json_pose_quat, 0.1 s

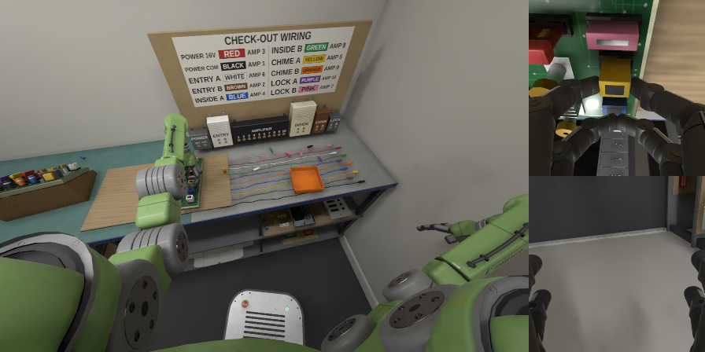R 318 -543 126, 0 0 -100, 98 20 0, 126, tips 18 -74 147, 18 74 147, -18 74 147, -18 -74 147. L 538 374 75, -40 -6 -92, 22 -97 -3, 19, tips 18 15 146, 18 -20 147, -18 -4 143, -18 6 143. Base. Camera 108 5 714, 62 5 -79, 9 -100 0
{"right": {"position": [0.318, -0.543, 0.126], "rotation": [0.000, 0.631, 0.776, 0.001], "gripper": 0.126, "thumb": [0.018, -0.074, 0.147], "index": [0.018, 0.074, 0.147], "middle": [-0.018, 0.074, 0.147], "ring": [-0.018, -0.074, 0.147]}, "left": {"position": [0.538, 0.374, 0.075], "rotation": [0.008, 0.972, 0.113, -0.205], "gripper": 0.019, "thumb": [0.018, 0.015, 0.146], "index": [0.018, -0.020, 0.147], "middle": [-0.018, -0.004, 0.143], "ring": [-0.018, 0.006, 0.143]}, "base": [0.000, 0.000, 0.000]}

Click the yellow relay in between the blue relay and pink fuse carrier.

{"right": {"rotation": [0.000, 0.631, 0.776, 0.000]}, "left": {"position": [0.535, 0.373, 0.062], "rotation": [0.010, 0.972, 0.113, -0.208], "gripper": 0.004, "thumb": [0.019, -0.014, 0.132], "index": [0.018, 0.023, 0.121], "middle": [-0.018, 0.025, 0.123], "ring": [-0.018, -0.023, 0.124]}}
